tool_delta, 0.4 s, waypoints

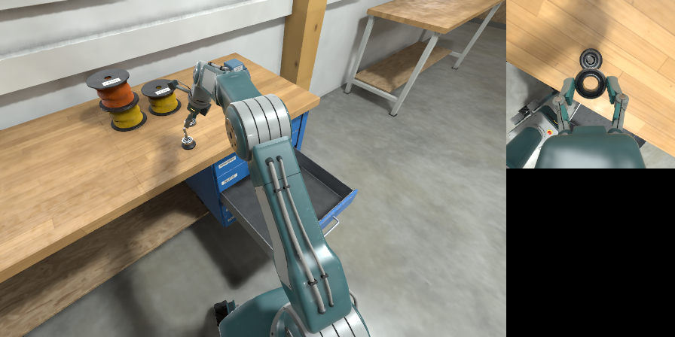R -221 496 658, -45 88 12, 28 1 96, 41. Base. Camera 1028, 0 75 66, 100 0 0

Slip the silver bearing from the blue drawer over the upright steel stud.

R519499527500500500490 B500500500
